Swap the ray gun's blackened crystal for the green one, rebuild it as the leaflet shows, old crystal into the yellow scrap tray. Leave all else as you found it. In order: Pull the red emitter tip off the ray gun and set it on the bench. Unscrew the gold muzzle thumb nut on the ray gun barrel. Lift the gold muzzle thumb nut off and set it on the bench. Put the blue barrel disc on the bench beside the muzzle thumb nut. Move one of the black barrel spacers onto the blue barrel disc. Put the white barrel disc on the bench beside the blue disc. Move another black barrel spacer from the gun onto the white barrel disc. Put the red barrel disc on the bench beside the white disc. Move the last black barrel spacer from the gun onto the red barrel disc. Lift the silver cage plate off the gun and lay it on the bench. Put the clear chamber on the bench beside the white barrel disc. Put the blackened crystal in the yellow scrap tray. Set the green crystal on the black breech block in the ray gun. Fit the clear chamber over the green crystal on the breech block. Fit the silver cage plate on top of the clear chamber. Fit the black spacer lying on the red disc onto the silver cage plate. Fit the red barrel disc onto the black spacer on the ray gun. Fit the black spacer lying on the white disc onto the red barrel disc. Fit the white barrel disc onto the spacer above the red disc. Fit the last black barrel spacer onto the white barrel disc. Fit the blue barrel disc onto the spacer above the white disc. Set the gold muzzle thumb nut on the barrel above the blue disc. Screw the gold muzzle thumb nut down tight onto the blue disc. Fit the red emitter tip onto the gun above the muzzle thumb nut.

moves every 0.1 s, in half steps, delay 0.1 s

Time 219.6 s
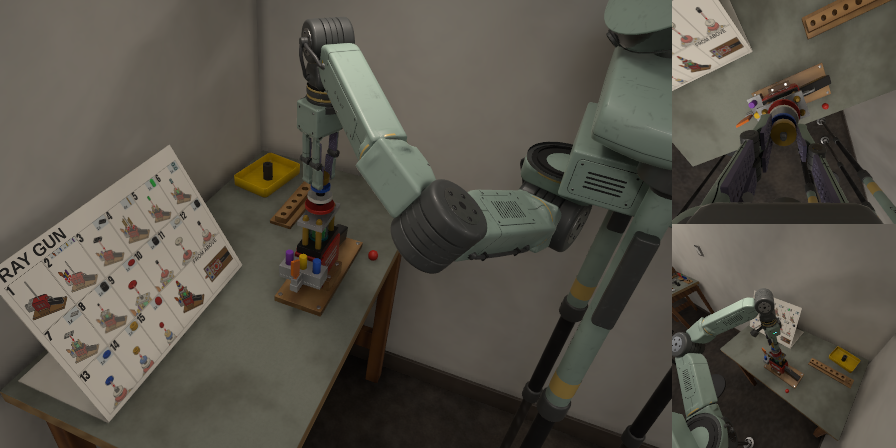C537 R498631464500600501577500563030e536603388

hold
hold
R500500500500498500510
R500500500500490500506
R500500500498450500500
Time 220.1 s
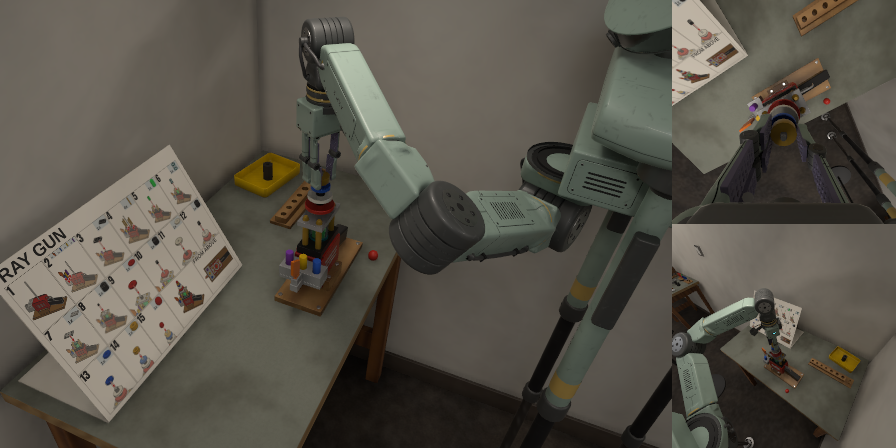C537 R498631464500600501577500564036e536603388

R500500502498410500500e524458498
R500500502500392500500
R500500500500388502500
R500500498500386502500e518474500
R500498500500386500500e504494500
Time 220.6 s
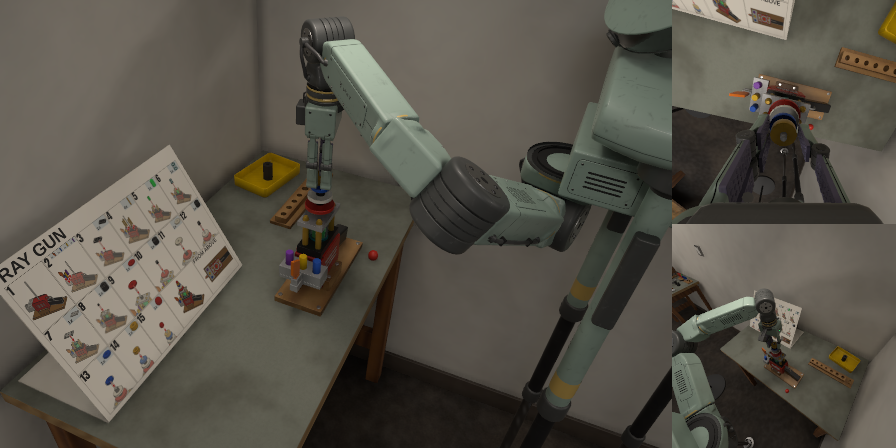C537 R498631464500600500494500600036e542593388

R500500500500386500500e498502500
R500500500500388500500e498504500
R500500500500388500500e498506498
R500500500500386500500e502496500
R500500500500386502500e502498500
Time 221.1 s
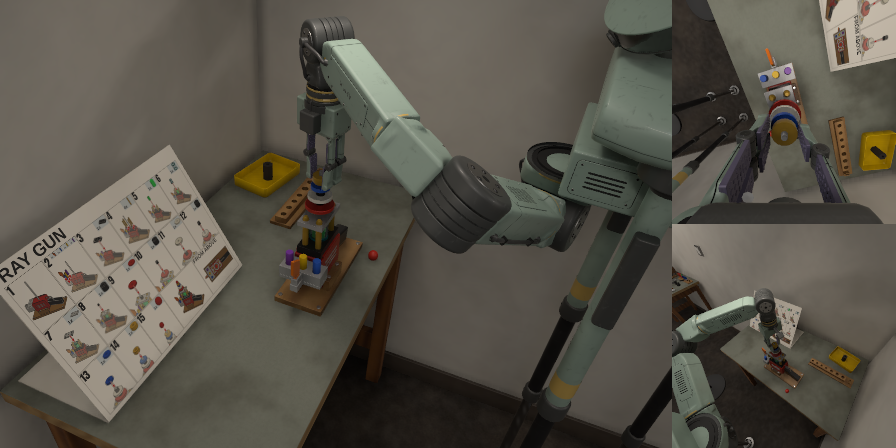C537 R498631464500600500411500546036e542593388

R500500500498386502500e498506498
R500500500500388500500e500500500
R500500500500386500500e500500500
R500500500500386500500e502496500
R500500500500390500500e500498500
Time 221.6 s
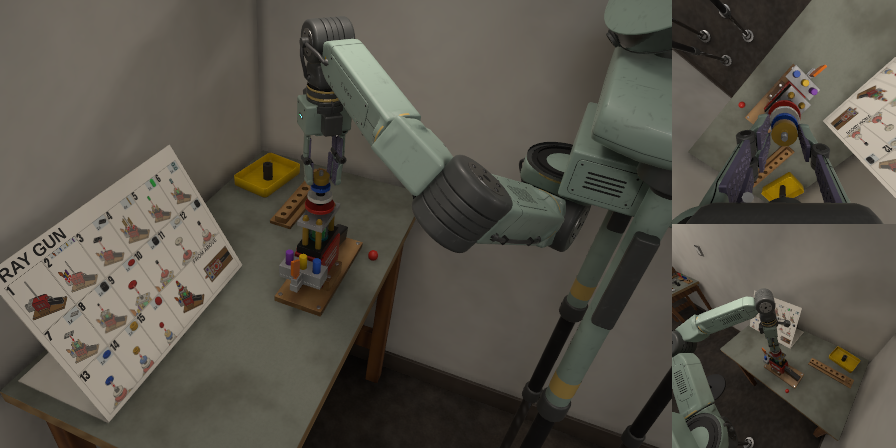C537 R498631464500600500416500445036e542593388

R500500500500390500500e496506500
R500500500500386500500e500502500
R500500500498388500500e502496502
R500500500498386500500e500498500
R500500500500386502500e500500500
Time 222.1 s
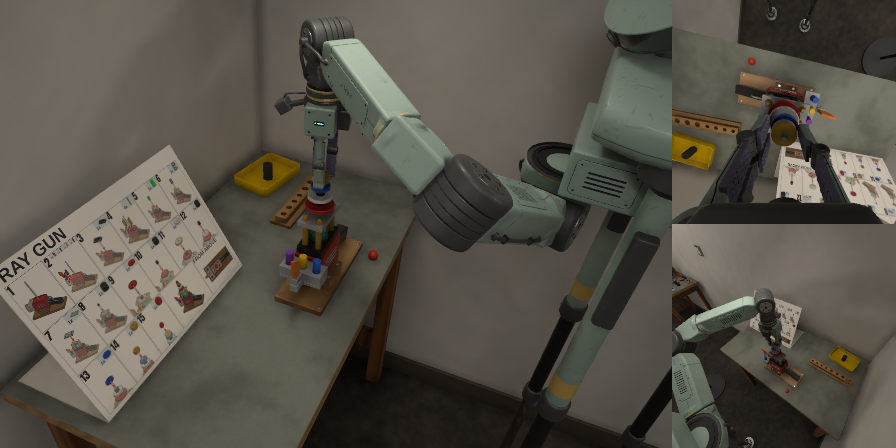C537 R498631464500600500503500400036e542593388

R500500500500386502500e500502498
R500500500500388500500e498502500
R500500500500388500500e502494502
R500500500500386500500e500498502
R500500500500388500500e496506500
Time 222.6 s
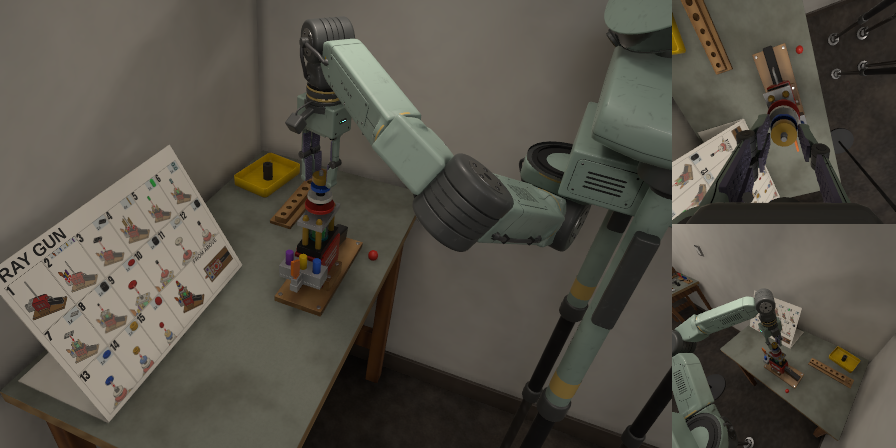C537 R498631464500600500589500453036e542593388

R500500500500388500500e500500500
R500500500500394500490e504492502
R500500500500434500500
R500500500500482500500
R500500500500542500500
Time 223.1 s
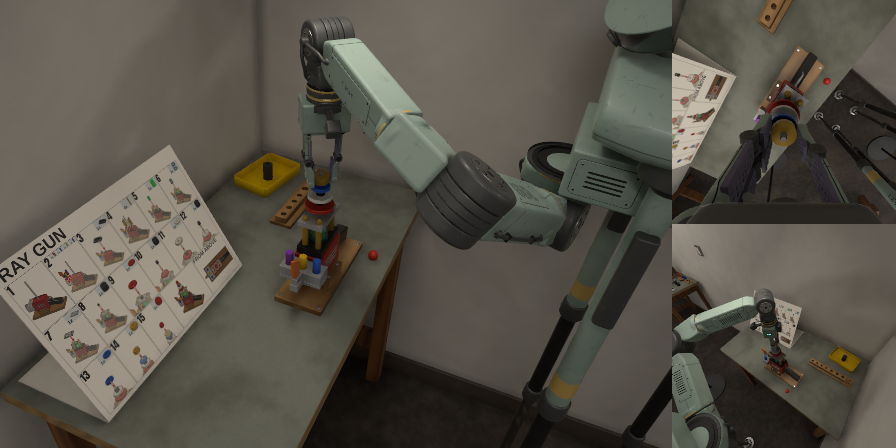C537 R498631464500600500598500521030e542592388

R500500500500588500500e472544499
R500500500500608500500
R500500500500612500500e480532502
R500500500500614500500e488518503
R500500500500614500500e498502500
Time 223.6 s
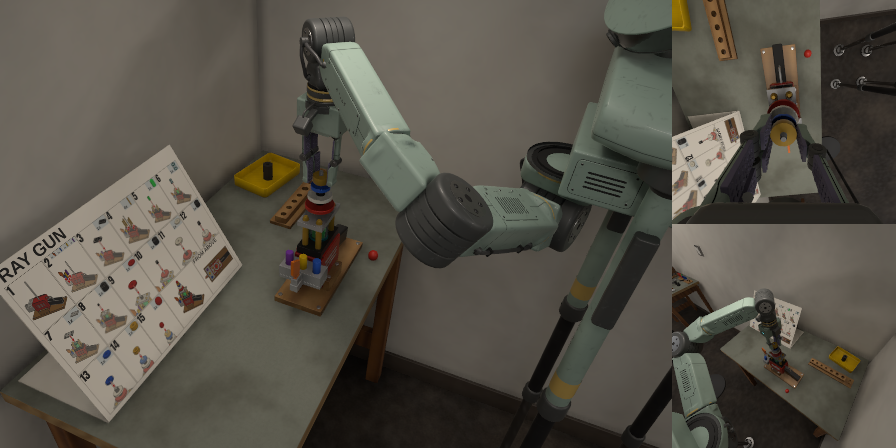C537 R498631464500600500576500435030e537601388

R500500500500614498500e498500502
R500500500500614498500e500498502
R500500502500612498500e502494502
R500500502500612500500e498502500
R500500502500612500500e500500500
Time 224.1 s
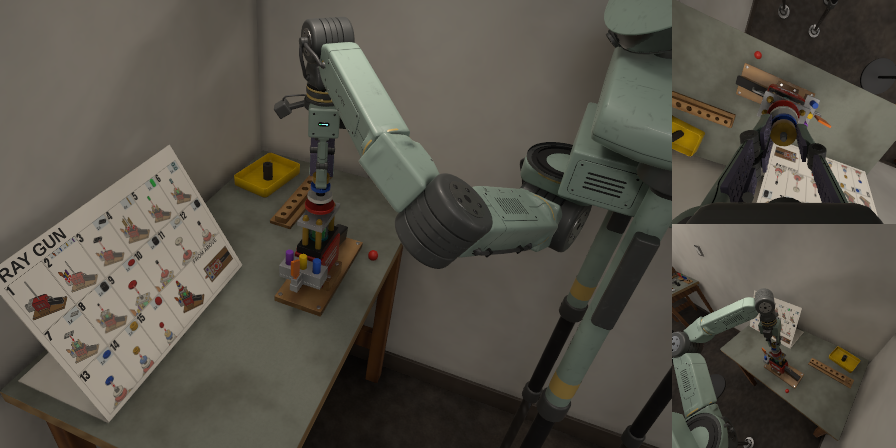C537 R498631464500600500482500402030e537601388

R500500502500614500500e498502500
R500500502500612498500e500500500
R500500502500616498500e500498500
R502500502500616500500e498504500
R502500502502614500500e502500498
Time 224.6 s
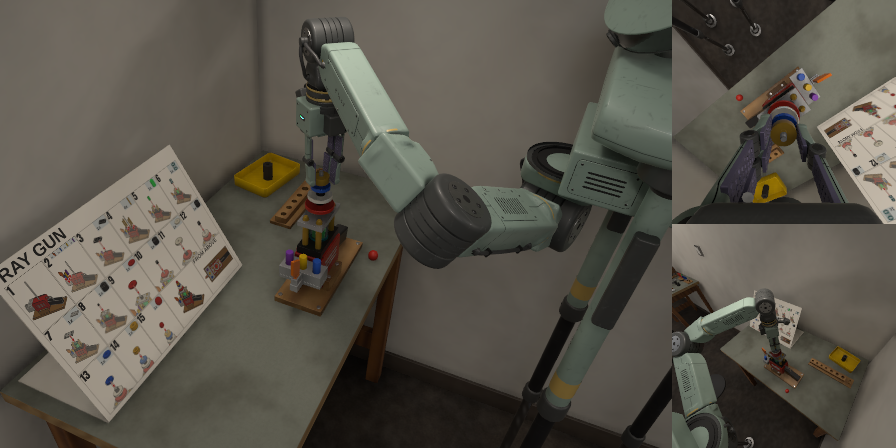C537 R498631464500600499409499458030e537600388

R502500502502614498500e500502500
R502500502500614498500e500500500
R502500502500612498500e500498502
R502500502500614498500e498502500
R502500502500612498500e500498500
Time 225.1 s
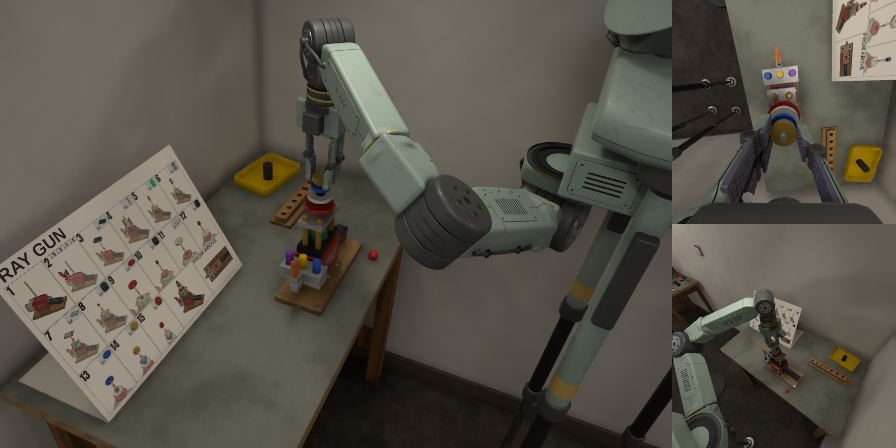C537 R498631464499600500424499565030e537601388

R502500500500614498500e498500502
R502500500500614498500e498500502
R502500500500612498500e500498502
R502500500500614498500e498500502
R502500500500614498500e500496502
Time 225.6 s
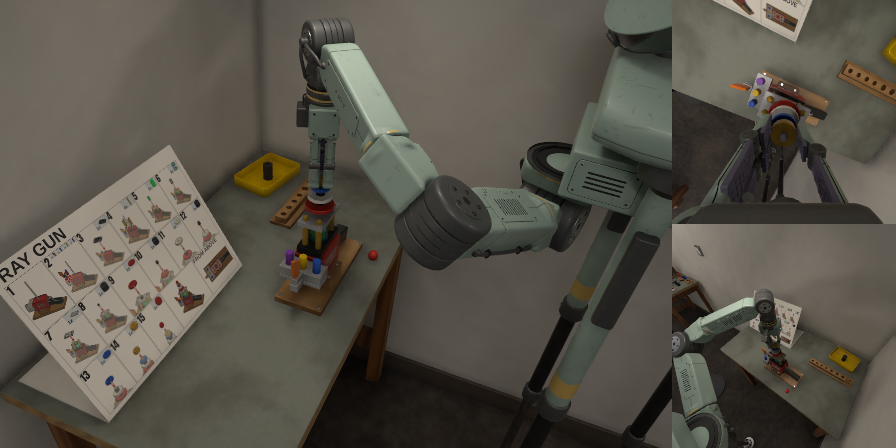C537 R498631464500600500519500598030e537601388

R502500500500612500500e494508503
R502500500500606500500
R500500500500568500500
R500500500500526500500
hold
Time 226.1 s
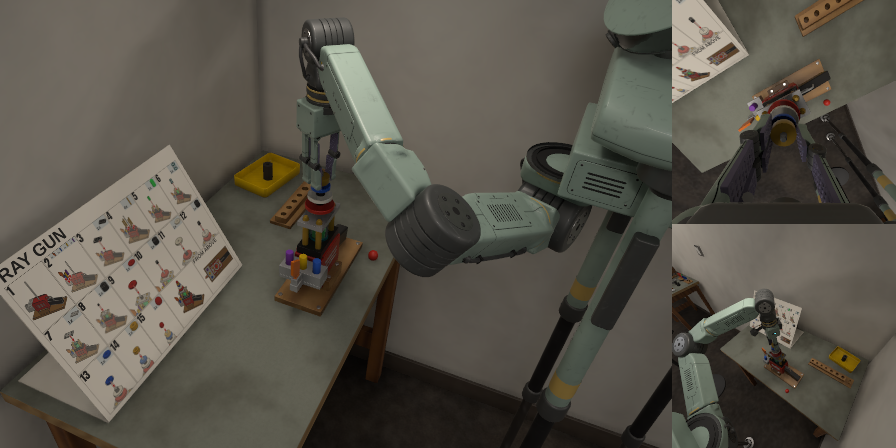C537 R498631464500600500578500562030e534605389

hold
R500500500500500500510
R500500500500490500506
R500500500500452500500
R500500500500412500500e524458496
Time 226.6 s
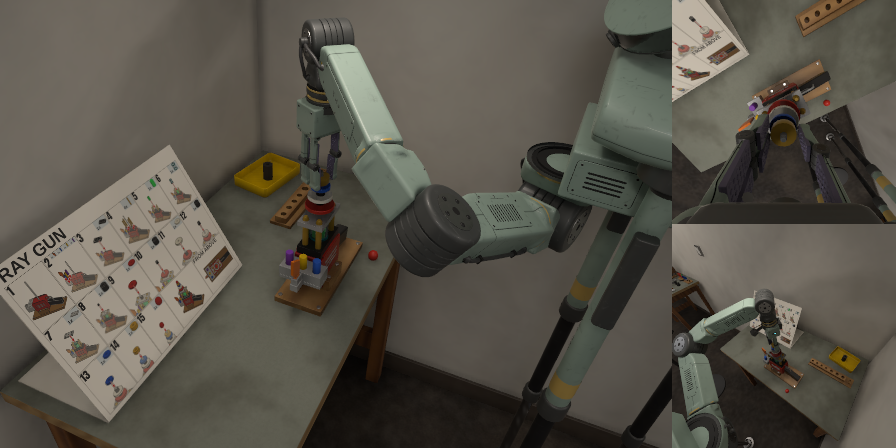C537 R498632464500600500569500573036e535604389

R502500500498390500500
R502500498500386500500
R500500500500388500500
R498498500500388500500e514478501
R500498500500390502500e498504500
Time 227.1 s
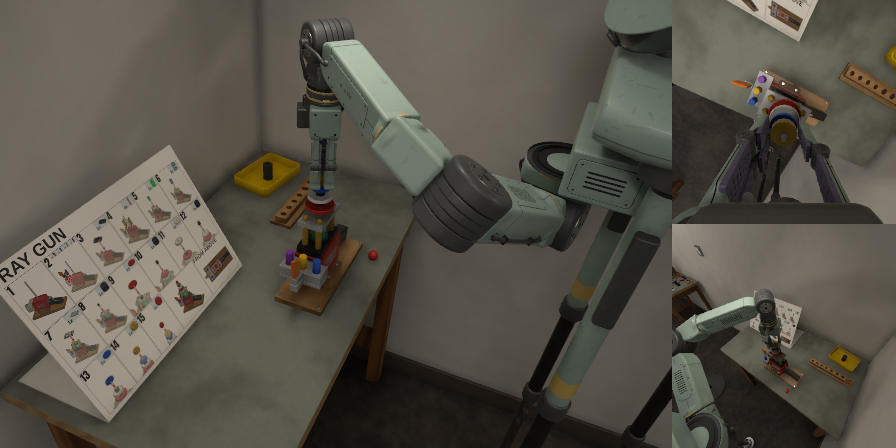C537 R498631464500600500482500598036e542593388

R500500500500390500500e500504498
R500502500500386500500e502498500
R500500500500386500500e496506498
R500500500500390500500e498504498
R500500500500388500500e502498500
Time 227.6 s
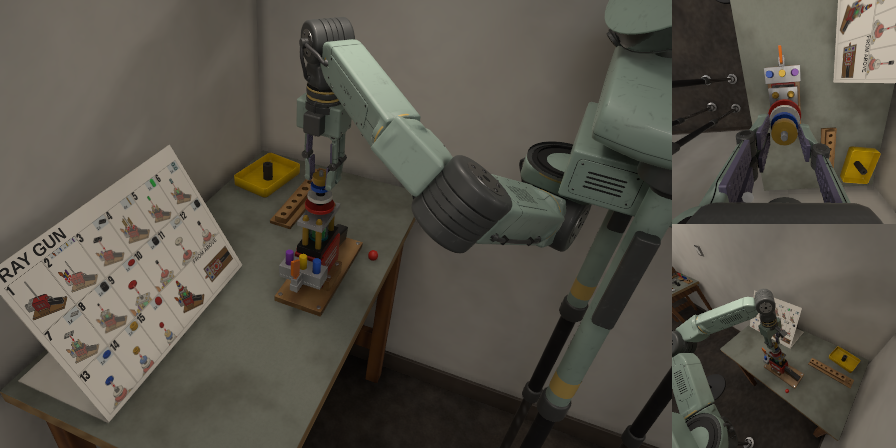C537 R498631464500600500403500526036e541593388

R500500500498388500500e502498500
R500500500498386500500e500502500
R500500500500388502500e498504500
R500500500500386502500e498504498
R500500500500388500500e504494500
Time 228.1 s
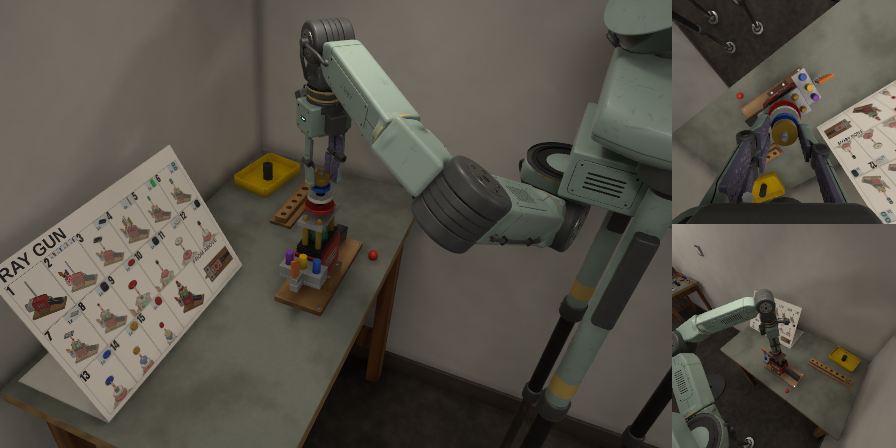C537 R498631464500600500428500430036e541593388

R500500500500386500500e500498502
R500500500500390500500e496506500
R500500500500388500500e500500500
R500500500498388500500e500500500
R500500500498386500500e502494502
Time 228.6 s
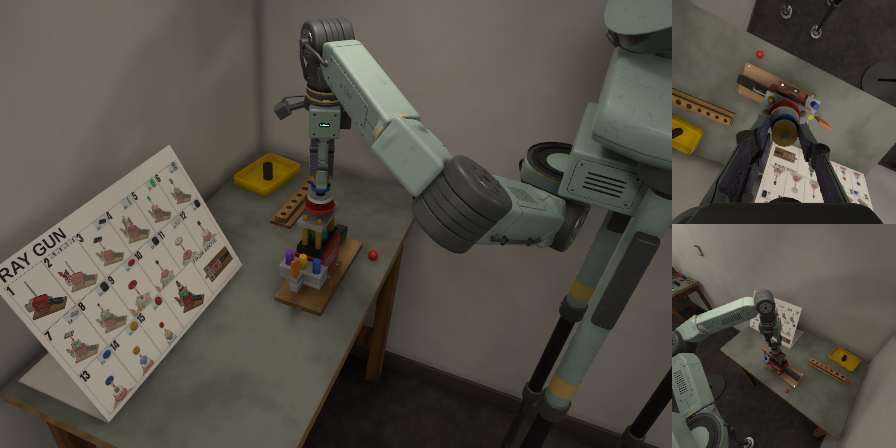C537 R498631464500600500525500403036e541593388

R500500500500388500500e502498500
R500500498500386500500e498506498
R500500500500388500500e500502498
R500500500500390500500e500498500
R500500500498388500500e504494500
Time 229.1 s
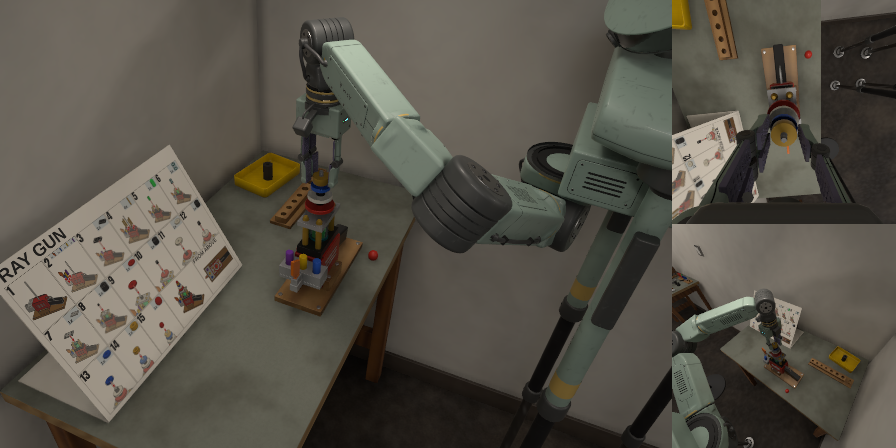C537 R498631464500600500596500473036e542593388

R500500500500396500490e504496500
R500500500500430502500
R500500500500480500500
R500500500500542500500e484522499
R500500500500588500500
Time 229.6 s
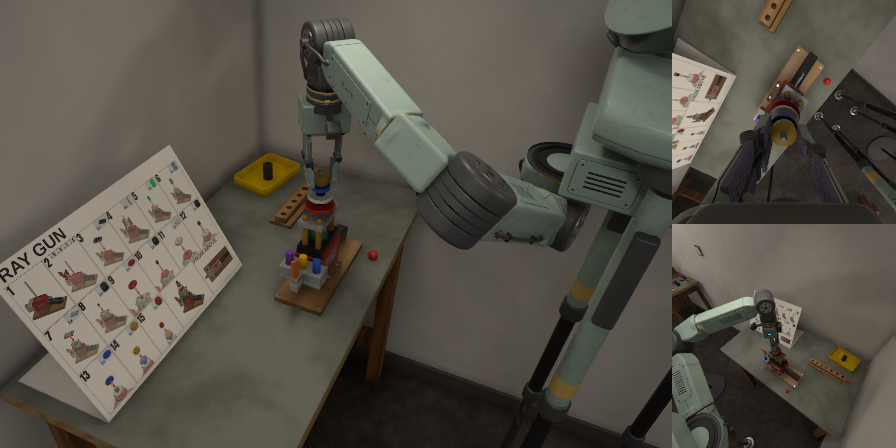C537 R498632464500600500599500510030e541593388

R500500500500610500495
R500500500500614500500e478536502
R500500500500612498500e488518503
R500500500500612498500e498500502
R500500502500614498500e498502500
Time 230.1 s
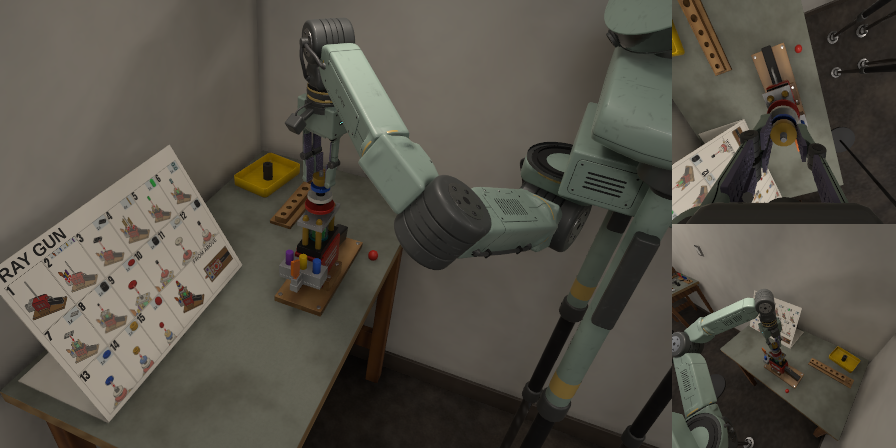C537 R498632464500600500560500420030e537600388

R500500502500612500500e500500500
R500500502500612498500e502496500
R500500502500614498500e498502500
R500500502500614500500e500500500
R500500502500612500500e500502500
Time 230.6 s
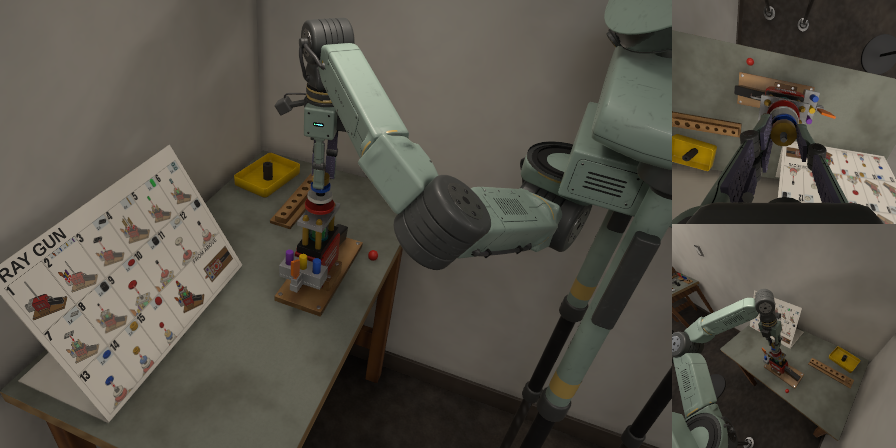C537 R498632464500600500461500408030e537601388

R500500502500614498500e500500500
R502500502500614498500e502496500
R502500502502614498500e498502500
R502500502502614498500e502500498
R502500502502612498500e500502500
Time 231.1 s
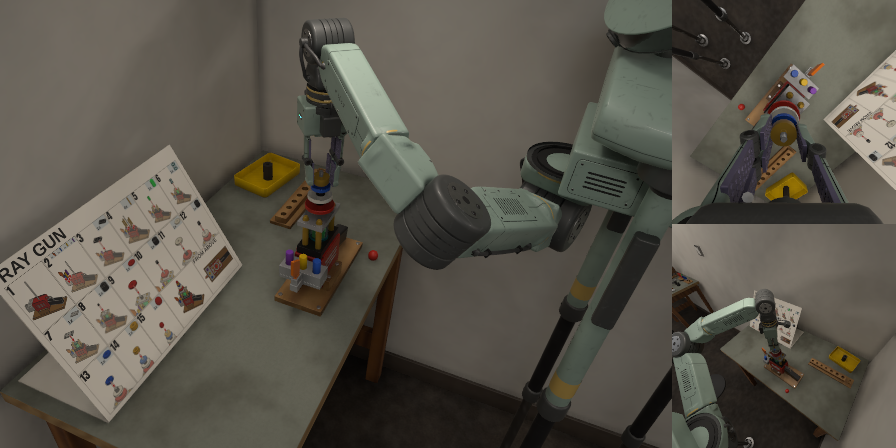C537 R498632464500600500401499487030e537600388

R502500502500614498500e500502500
R502500502500614498500e500500500
R502500500500614498500e498502500
R502500500500616498500e500498500
R502500500500612498500e498500502
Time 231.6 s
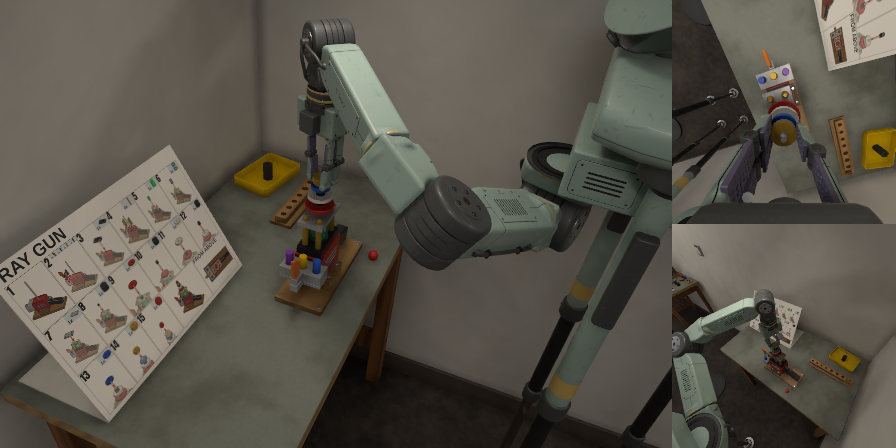C537 R498632464499600500439499579030e537601388

R502500500500614498500e498500502
R502500500500614498500e500498502
R502500500500614498500e496502502
R502500500500612498500e500496502
R502500500500614500500e494506503
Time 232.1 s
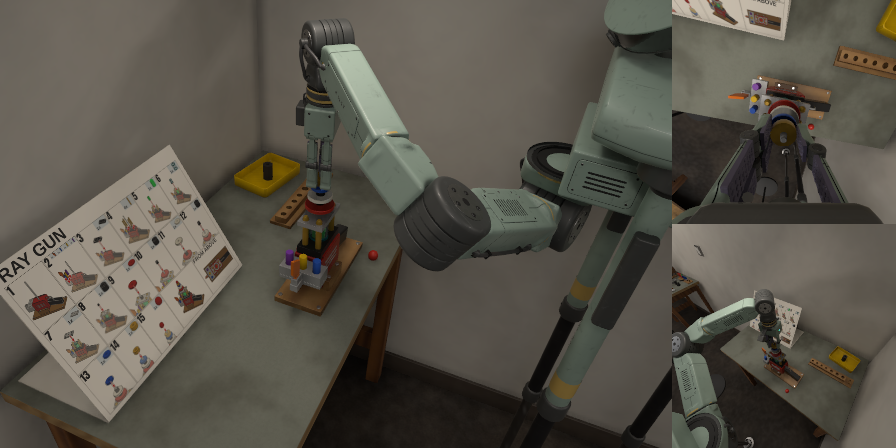C537 R498632464500600500538500593030e537601388

R500500500500608500500
R500500500500568500500
hold
hold
R500500500500500500500
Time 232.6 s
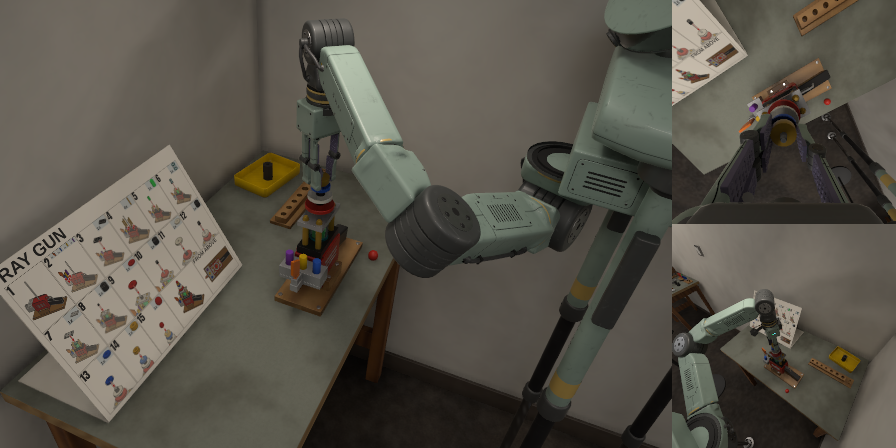C537 R498632464500600500578500562030e534605389

R500500500500500500510
R500500500500498500506
R500500500500490500500
R500500500500452500500
R500500500500412500500e524460498
R500498500498390500500
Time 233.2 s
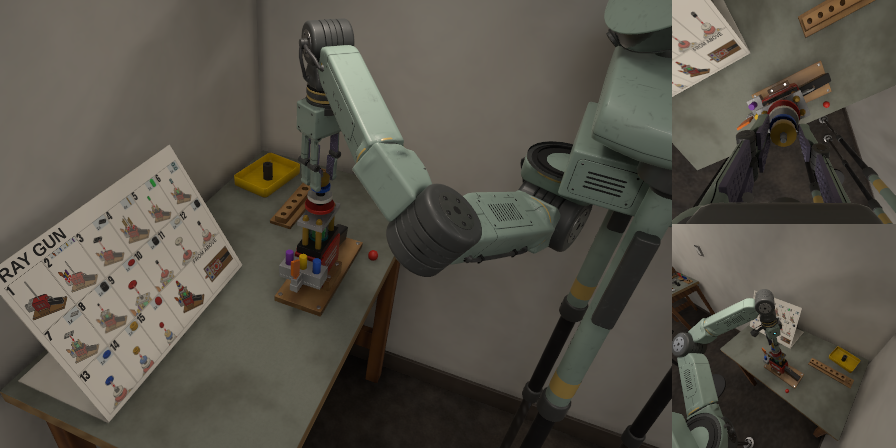C537 R498632464500600500569500573036e535603388

R500498500500386500500
R500500500500388500500
R500500498500386500500e516476499
R500500500500386502500e500502498
R500502500500388502500e500504498
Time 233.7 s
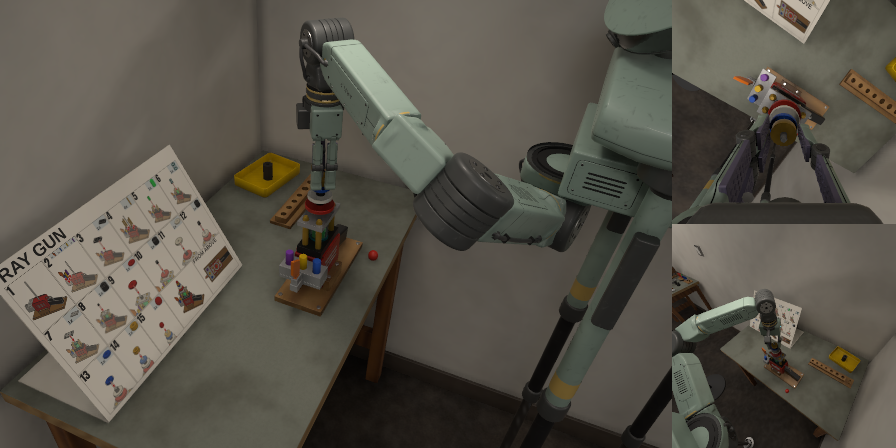C537 R498632464500600500464500593036e542593388

R500500500500386500500e500500500
R500498500500388500500e496504500
R500500500500390500500e498502500
R500502500500390500500e500500500
R500500500500386500500e500500500
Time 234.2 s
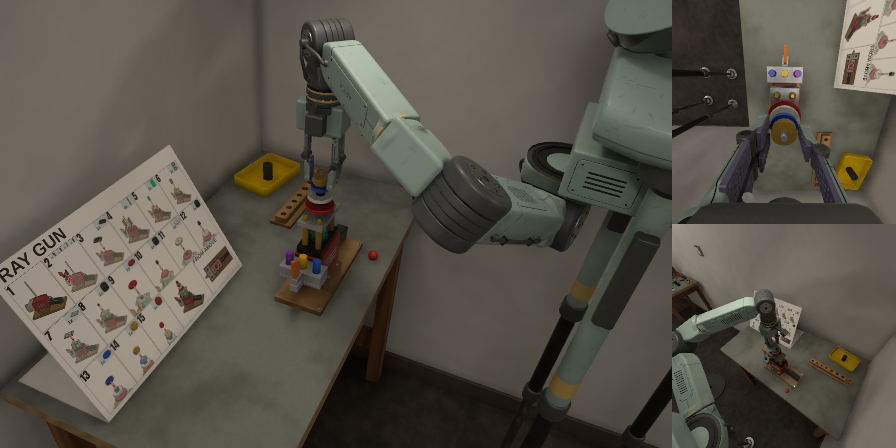C537 R498632464500600500401500516036e542593388

R500500500500386500500e500502500
R500500500500386500500e498502500
R500500500498386500500e498502500
R500500500498388500500e504494500
R500500500500388502500e502498500
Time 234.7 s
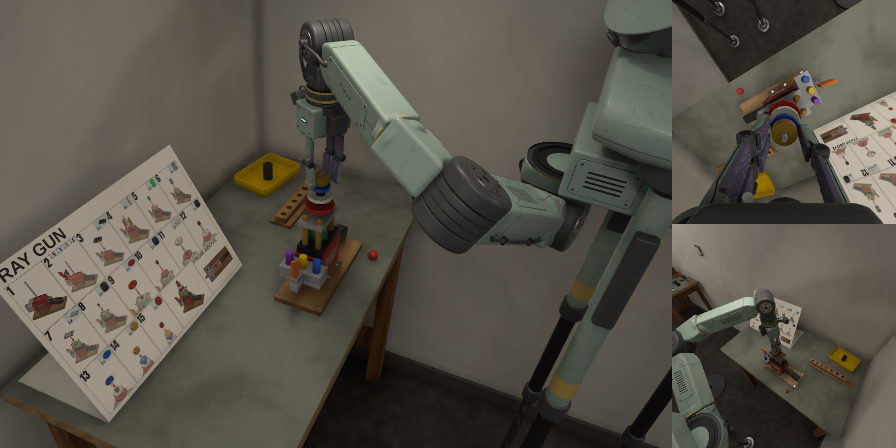C537 R498632464500600500436500423036e542593388

R500498500500386502500e498506498
R500500500500386500500e500500500
R500500500500386500500e498502500
R502500500500388500500e502496500
R500500500500390500500e502498500
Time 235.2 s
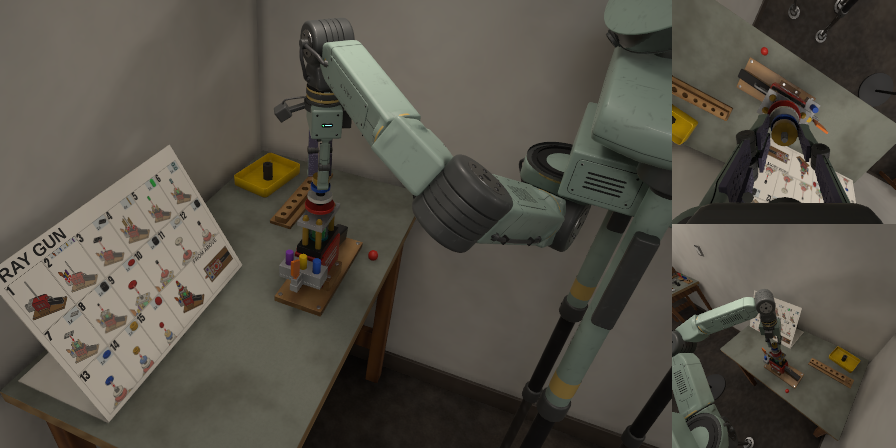C537 R498632464500600500535500406036e542593388

R500500500498388500500e496506500
R500500500500390500500e498502500
R500500500500388500500e502498500
R500500500500386500500e504492502
R500500500500394500490e502496502
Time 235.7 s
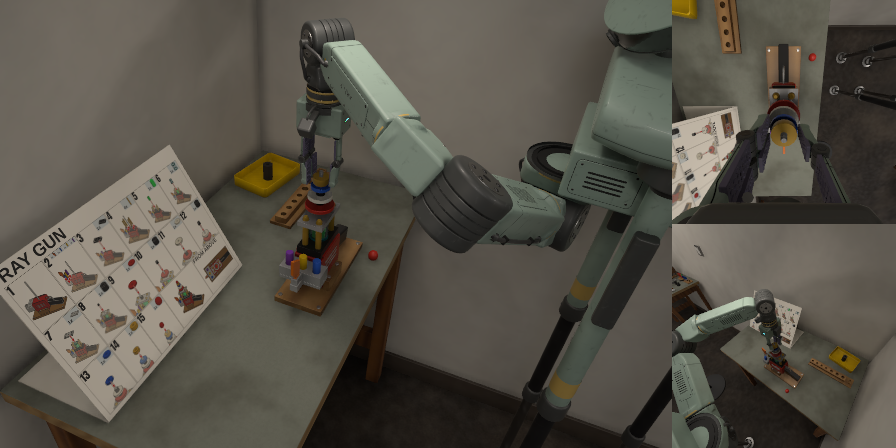C537 R498632464500600500598500482036e542593388

R500500500500430500500
R500500500500478500500
R500500500500542500500
R500500500500588500500e472544499
R500500500500610500495
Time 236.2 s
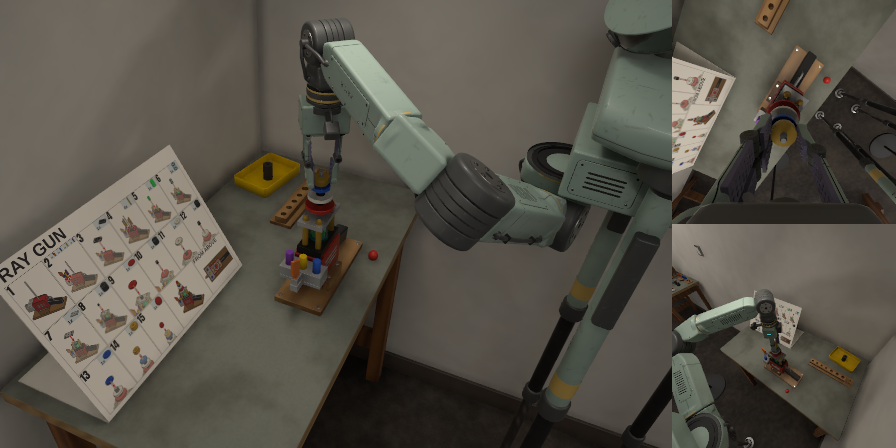C537 R498632464500600500600500501030e540596388

R500500500500616500500e478534502
R500500500500612500500e490516501
R500500500500612498500e498502500
R500500500500612498500e500500500
R500500500500612500500e500500500
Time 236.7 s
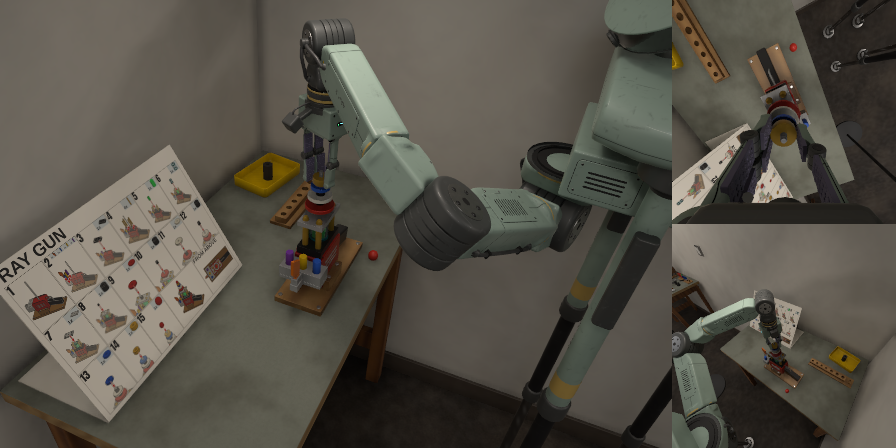C537 R498632464500600500551500414030e537601388

R500500500500612500500e502496500
R500500502500612498500e498502500
R500500502500612498500e500498502
R500500502500612500500e500500500
R500500502500612500500e500500500
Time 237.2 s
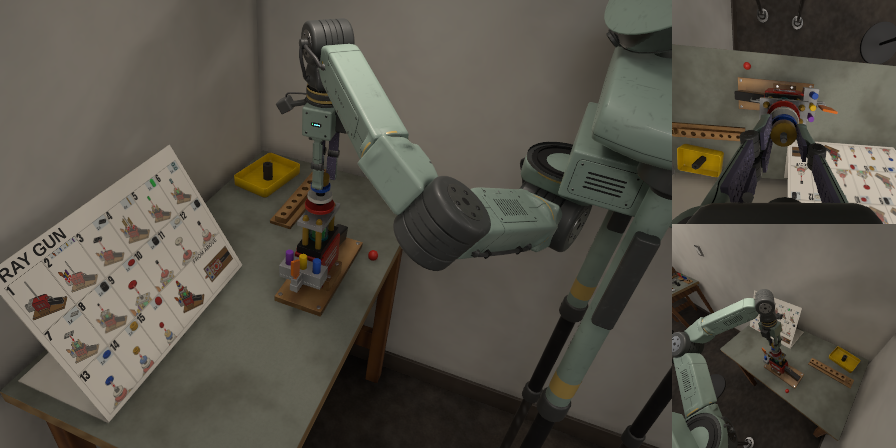C537 R498632464500600500452500412030e537601388

R500500502500614500500e500498500
R500500502500614498500e498502500
R500500502500612498500e502498500
R502500502502616498500e500502500
R502500502502614498500e500500500
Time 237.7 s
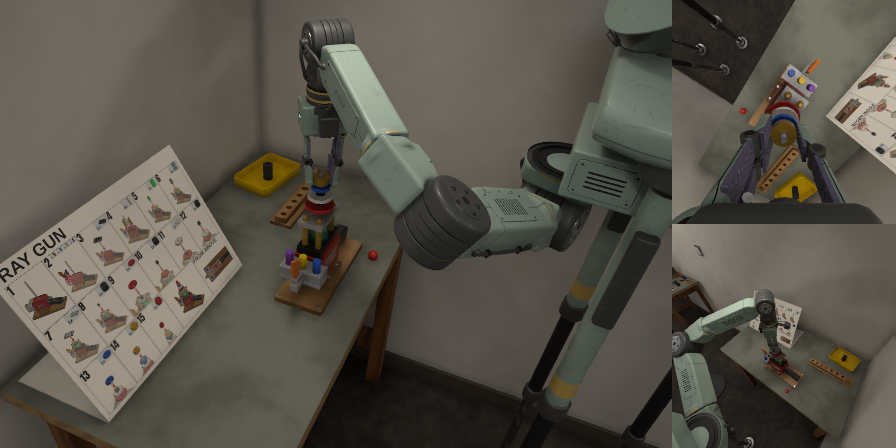C537 R498632464499600499400499498030e537601388

R502500502500612498500e500498500
R502500502500614498500e496504502
R502500502500614498500e500500500
R502500502500616498500e498500502
R502500502500612498500e498500502
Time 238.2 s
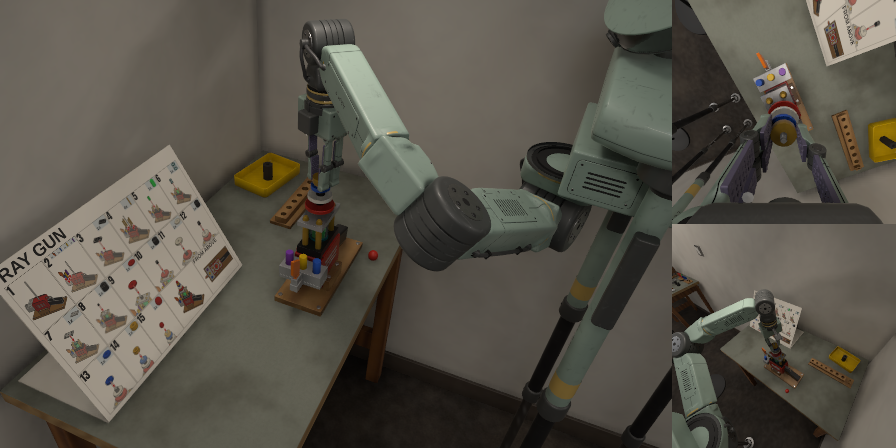C537 R497632464499600500440499580030e537601388

R502500500500614498500e500498502
R502500500500614498500e498500502
R502500500500614498500e500496502
R502500500500612498500e494506503
R502500500500606500500
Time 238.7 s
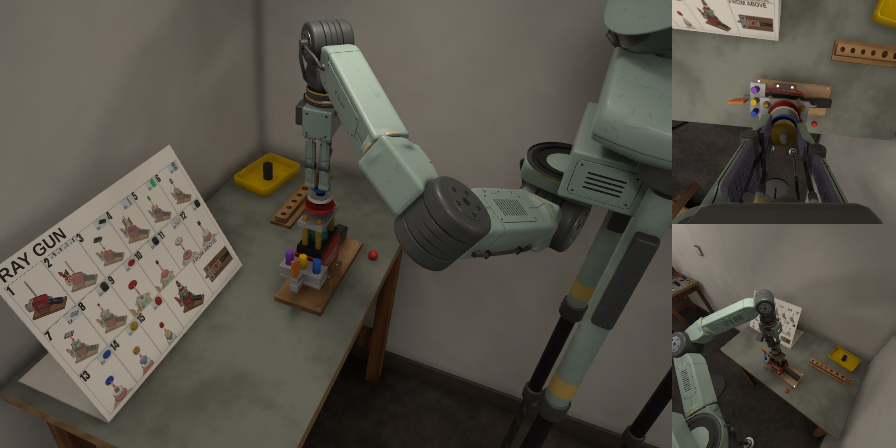C537 R498632464500600500548500588030e537601388

R502500500500566500500
R502500500500526500500
hold
hold
R500500500500498500510
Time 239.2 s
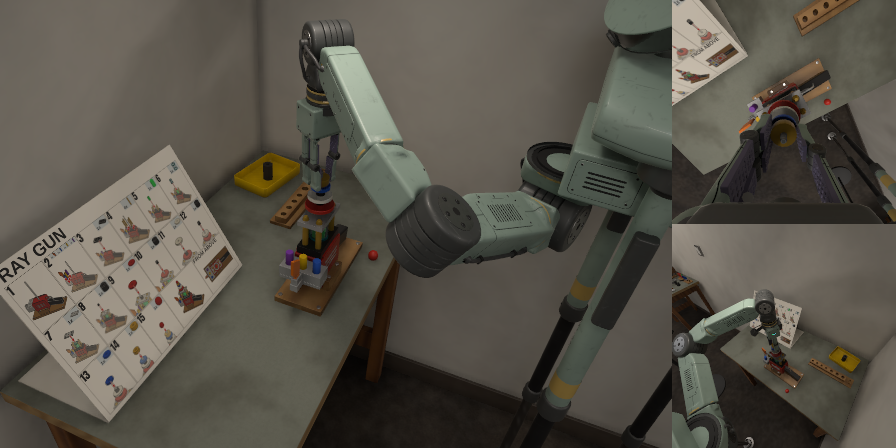C537 R498632464500600500578500562030e535605389

R498498500500490500506
R498498500500452500500
R500500500500412500500
R500500500500392500500e530450497
R500500500500388500500
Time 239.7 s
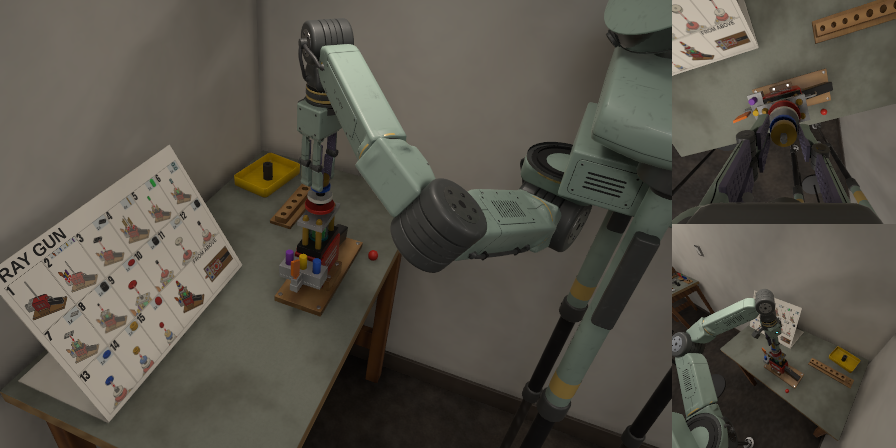C537 R498632464500600500545500590036e538598388

R500500500500388500500
R500500498500388500500e514480501
R500500500500388500500e498504498
R500500500500388500500e496504500
R500500500500388500500e500498500
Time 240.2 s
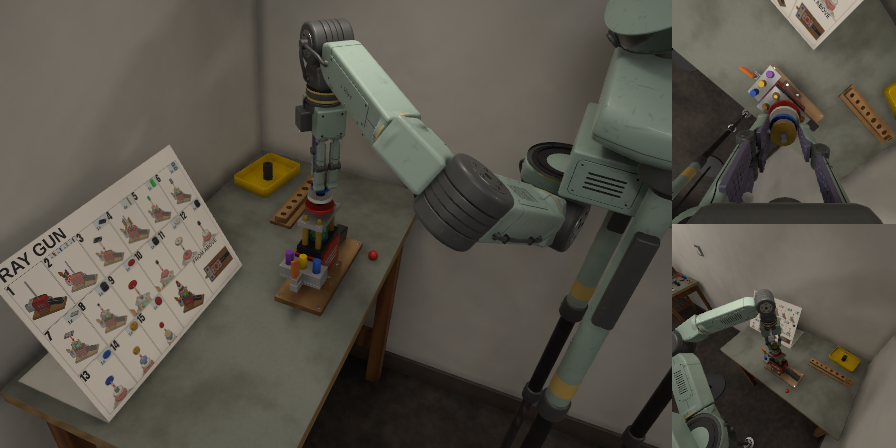C537 R497632464500600500445500584036e542593388

R500500500500388500500e500500500
R500500500500388500500e500502500
R500500500498386500500e498504500
R500500500498388502500e498502500
R500500500500388502500e504494500
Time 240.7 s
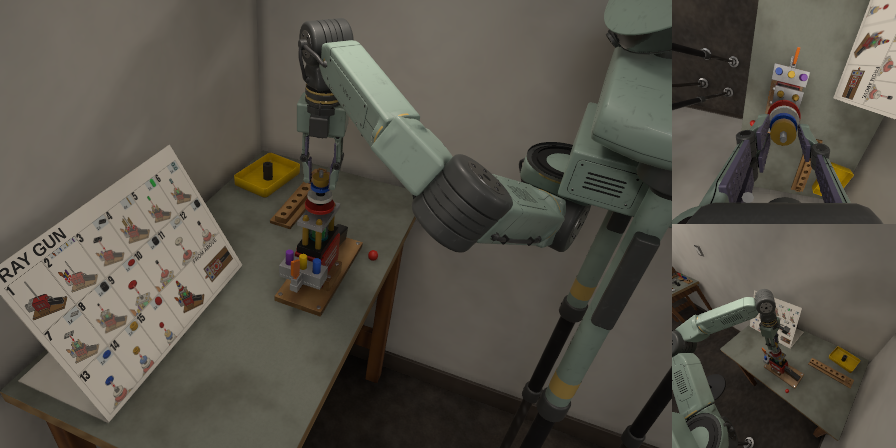C537 R497632464500600500400500495036e541593388

R500500500500388500500e500500500
R500500500500388500500e496506500
R500500500500388500500e500500500
R500500500500388500500e500500500
R500500500500388500500e502496500
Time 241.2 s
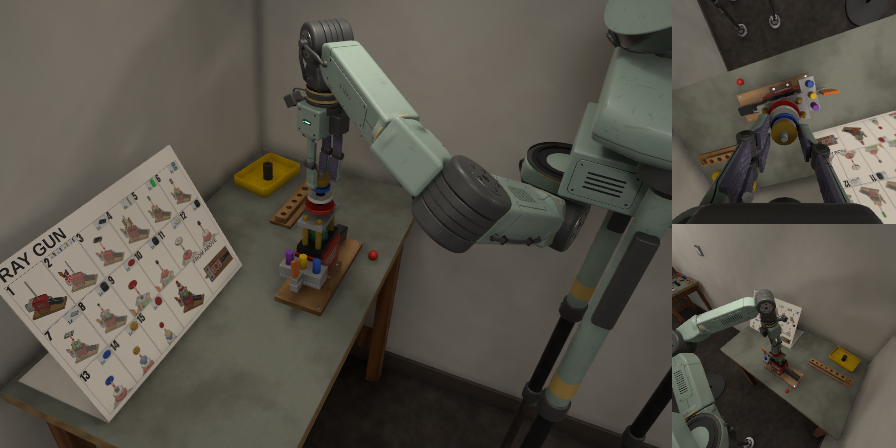C537 R497632464500600500454500411036e542593388

R500500500500396500482e500500500
R500500500498434500500
R500500500500472500500e498502500
hold
hold
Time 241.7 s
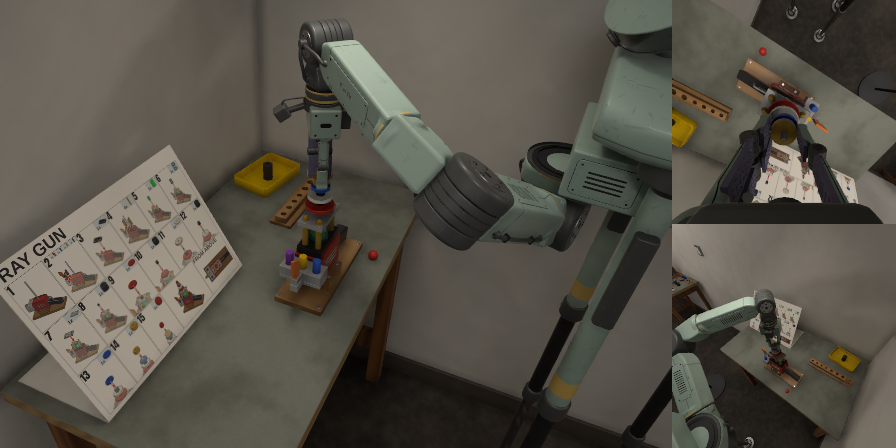C537 R497632464500600500514500401031e542593388

hold
hold
hold
R500500502500546500500
R500500502500590500500
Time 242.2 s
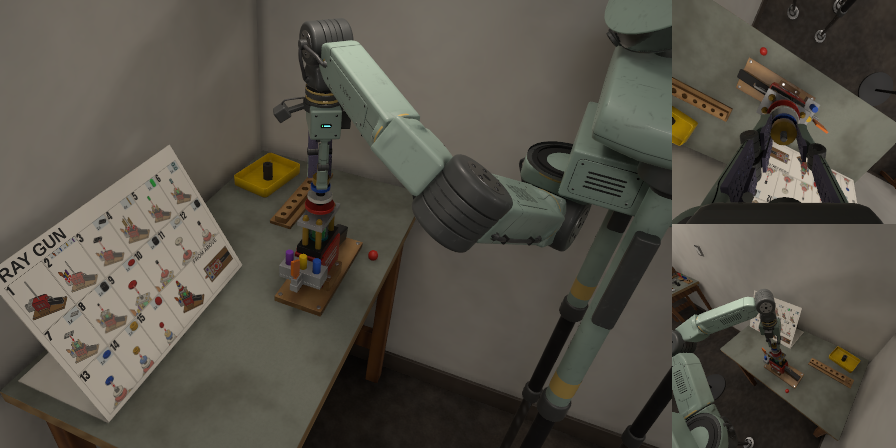C537 R497632464500600500511500401030e541594388

R500500502500608500500
R500500502500608500500e482530502
R500500502500608500500e492516501
R500500502502608500500e502498500
R500500500502608498500e502498500
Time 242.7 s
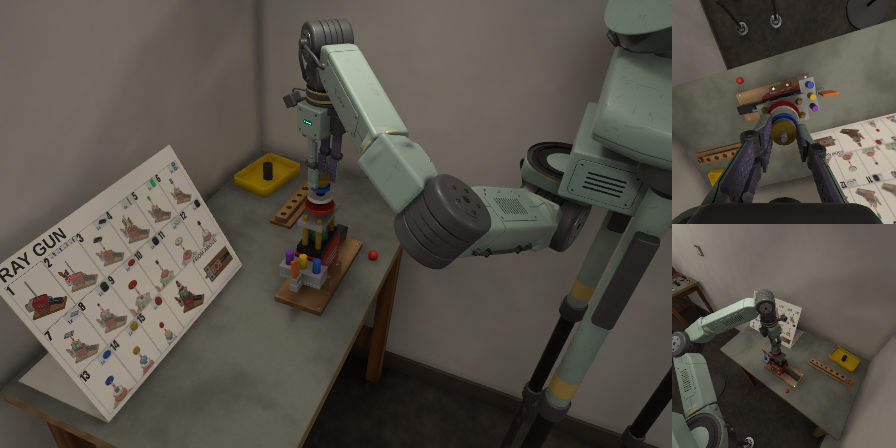C537 R497632464500600500425500434030e537600388

R500500500500608498500e502496500
R500500500500606498500e496506500
R500500500500608498500e496504500
R500500500500608498500e500498500
R500500500500608498500e500500500
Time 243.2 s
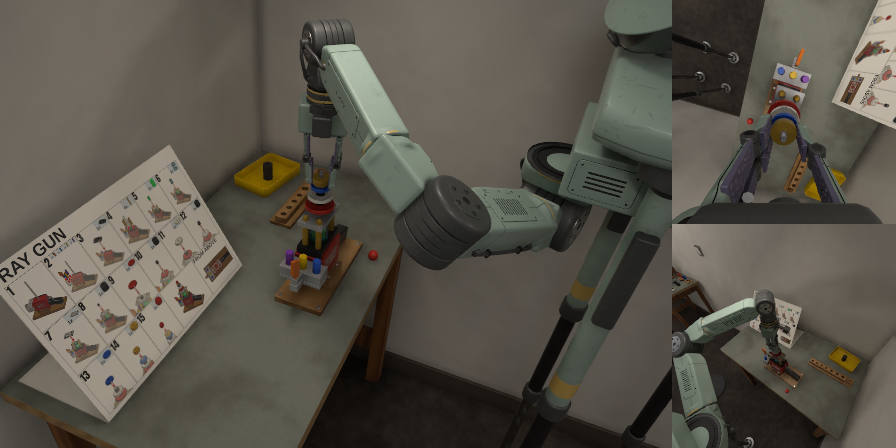C537 R498632464499600500404499528030e537600388

R498500500500606498500e502496502
R498500500500606498500e496504502
R498500500500606498500e498500502
R498500500500602500500e496502502
R498500500498574500500e500496502
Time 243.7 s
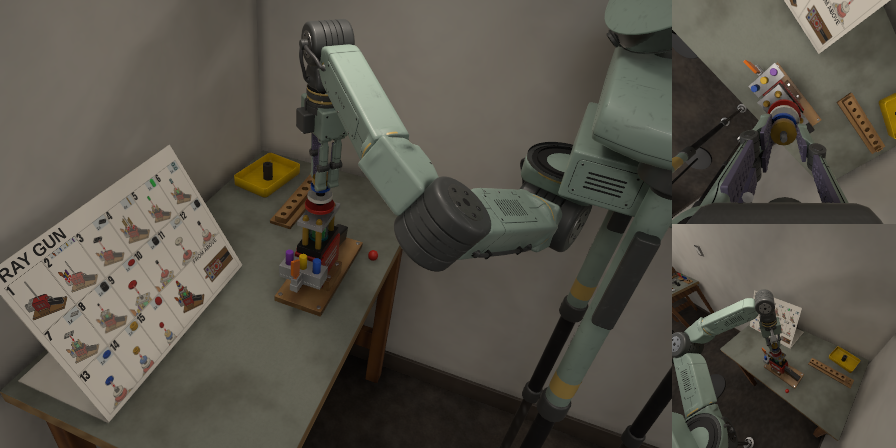C537 R498632464500600501470500595030e537601388

R498500500498546500500e506486501
R498500500500534500500
R498500500500532500500
R498500500500530500500
R498500500500530502500e496504502
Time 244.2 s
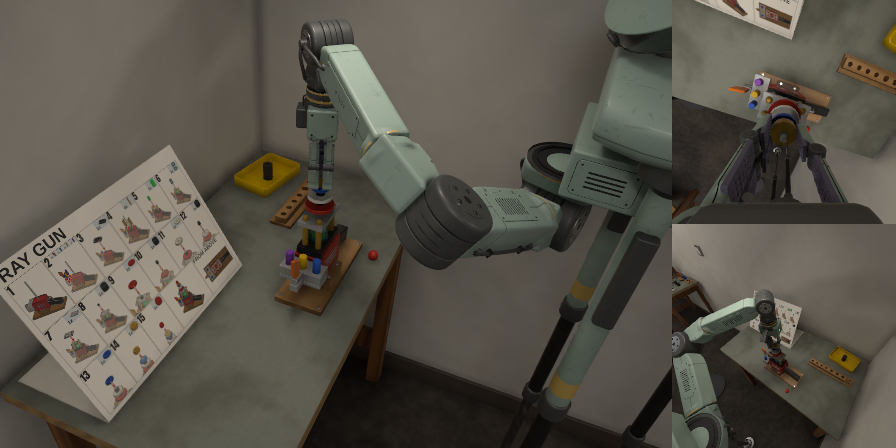C537 R498632464501600500511500599030e536602388

R498500500500532502500e504490502
R500500500500494500500e500500500
hold
hold
hold
